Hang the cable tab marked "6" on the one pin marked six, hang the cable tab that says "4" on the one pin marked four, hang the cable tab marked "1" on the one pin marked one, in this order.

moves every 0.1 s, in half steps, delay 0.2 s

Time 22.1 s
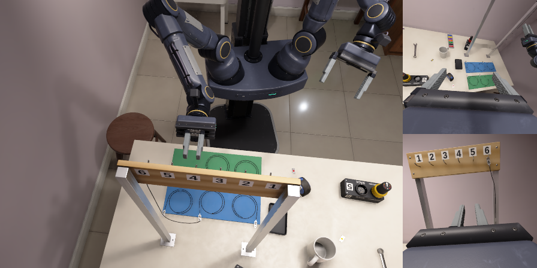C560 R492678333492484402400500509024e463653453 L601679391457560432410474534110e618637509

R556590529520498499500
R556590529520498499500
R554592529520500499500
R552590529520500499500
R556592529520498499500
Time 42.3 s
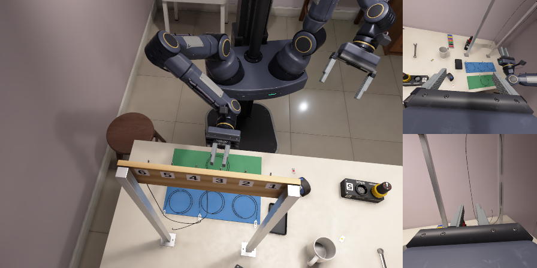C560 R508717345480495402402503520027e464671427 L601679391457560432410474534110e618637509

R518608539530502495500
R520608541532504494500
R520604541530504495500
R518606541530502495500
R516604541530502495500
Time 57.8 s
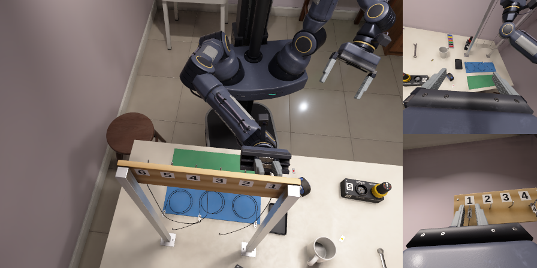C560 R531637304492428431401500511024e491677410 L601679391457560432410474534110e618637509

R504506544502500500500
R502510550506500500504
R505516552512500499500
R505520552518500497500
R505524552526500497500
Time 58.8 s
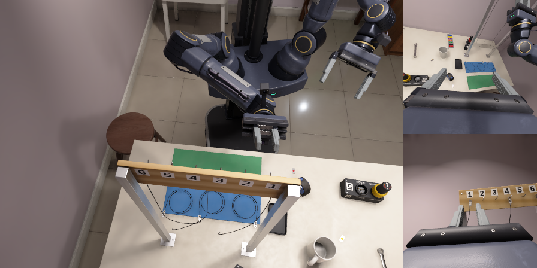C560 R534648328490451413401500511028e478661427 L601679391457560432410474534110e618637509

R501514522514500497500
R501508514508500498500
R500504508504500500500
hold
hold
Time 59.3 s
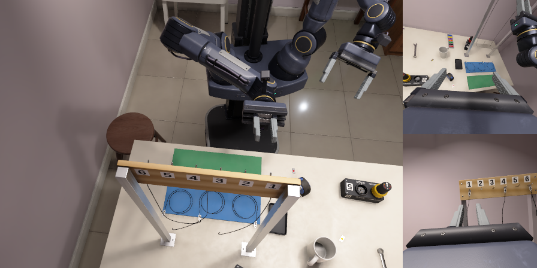C560 R534652334489465407401500511028e477658431 L601679391457560432410474534110e618637509

hold
hold
hold
hold
hold
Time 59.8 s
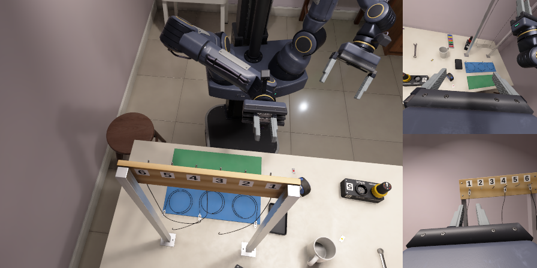C560 R534652334489465407401500511028e477658432 L601679391457560432410474534110e618637509

hold
hold
hold
hold
hold
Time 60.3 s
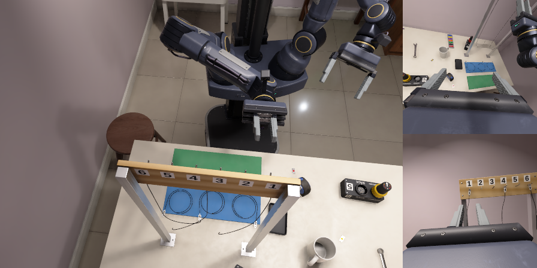C560 R534652334489465407401500511028e477658432 L601679391457560432410474534110e618637509

done
